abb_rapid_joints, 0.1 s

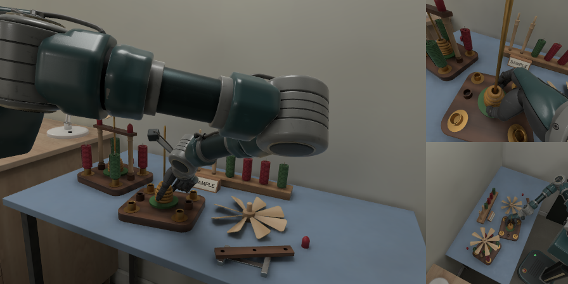R joints 79 47 -115 116 28 -27 96, 451 10 860, -17 47 -87, 94 34 0, 44, tips 16 16 124, 24 75 125, 6 75 125, -10 43 56, -22 42 51. Torso joints 720. Base. Camera -104 -580 1248, 76 59 -28, 62 -78 6
MoveAbsJ [79.2,46.7,-114.8,116.0,27.6,-26.5,96.5], vmax, fine, tool0;
g_MoveTo 44.3;
Set_thumb [15.9,15.7,124.3];
Set_index [23.9,74.9,125.3];
Set_middle [6.2,75.0,124.5];
Set_ring [-10.2,42.9,56.2];
Set_little [-21.8,41.8,51.2];
Set_torso [719.6];
Set_base [0.0,0.0,0.0];

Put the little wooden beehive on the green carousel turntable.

MoveAbsJ [79.1,46.7,-114.7,116.1,27.4,-26.7,96.5], vmax, fine, tool0;
g_MoveTo 41.7;
Set_thumb [15.5,16.2,124.3];
Set_index [23.8,75.1,125.3];
Set_middle [6.0,75.2,124.6];
Set_ring [-10.4,43.2,56.0];
Set_little [-21.1,41.0,52.1];
Set_base [0.1,0.0,0.0];
